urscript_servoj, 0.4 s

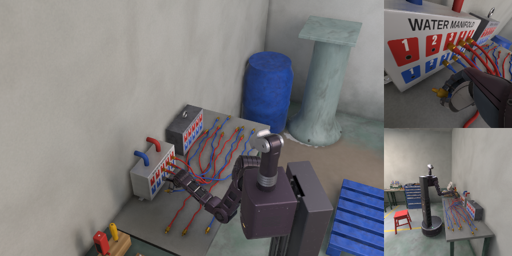R joints 11 3 46 97 -19 -75 60, 388 -468 55, 37 9 -93, -16 -97 -16, 12, tips 12 27 104, 20 52 105, 5 52 105, -9 36 47, -18 35 43. Torso joints 790. Base. Camera 368 852 1508, -6 -78 -62, -99 10 -3
servoj([0.1962, 0.0505, 0.7951, 1.6886, -0.3257, -1.3134, 1.0513])
rq_move(217)
set_thumb([0.012, 0.027, 0.104])
set_index([0.020, 0.052, 0.105])
set_middle([0.005, 0.052, 0.105])
set_ring([-0.009, 0.036, 0.047])
set_little([-0.018, 0.035, 0.043])
set_torso([0.790])
set_base([0.000, 0.000, 0.0000])

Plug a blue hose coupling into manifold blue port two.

servoj([0.3201, 0.0433, 0.8590, 1.5783, -0.5310, -1.3838, 1.2793])
rq_move(254)
set_thumb([0.015, 0.047, 0.097])
set_index([0.018, 0.042, 0.102])
set_middle([0.005, 0.042, 0.101])
set_little([-0.018, 0.036, 0.043])
set_base([0.000, 0.000, 0.0003])
